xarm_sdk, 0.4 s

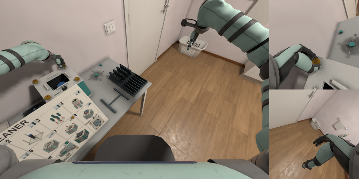R 620 -321 325, -3 0 -100, 84 -54 -3, 69, tips 12 -2 104, 18 80 105, 3 80 105. L 597 489 188, -1 0 -100, -95 -30 1, 17, tips 13 -24 104, 17 -54 106, 3 -54 105. Base. Head 0 52. Camera 103 1 621, 57 0 -82, 0 -100 0
right.set_servo_cartesian([620.3, -321.0, 325.3, -178.3, 0.9, 57.3])
right.set_gripper_position(723)
right.move_thumb(12.1, -1.5, 104.0)
right.move_index(17.9, 79.7, 105.3)
right.move_middle(3.3, 79.6, 105.3)
left.set_servo_cartesian([596.7, 488.9, 187.6, 179.3, 0.1, -72.6])
left.set_gripper_position(183)
left.move_thumb(13.4, -24.3, 103.7)
left.move_index(17.4, -54.4, 105.5)
left.move_middle(3.4, -54.2, 104.9)
base.move(0.0, 0.0, 0.0)
head.move(0.0, 51.5)

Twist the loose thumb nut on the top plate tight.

right.set_servo_cartesian([619.7, -321.5, 325.5, -178.3, 0.9, 57.2])
right.set_gripper_position(724)
right.move_thumb(12.2, -2.0, 104.2)
right.move_index(18.0, 80.4, 105.3)
right.move_middle(3.3, 80.2, 105.3)
left.set_servo_cartesian([596.7, 490.4, 188.1, 179.6, -0.2, -117.1])
left.set_gripper_position(26)
left.move_thumb(14.0, -40.9, 98.4)
left.move_index(17.0, -39.6, 100.7)
left.move_middle(3.6, -48.6, 102.9)
head.move(-0.1, 51.4)
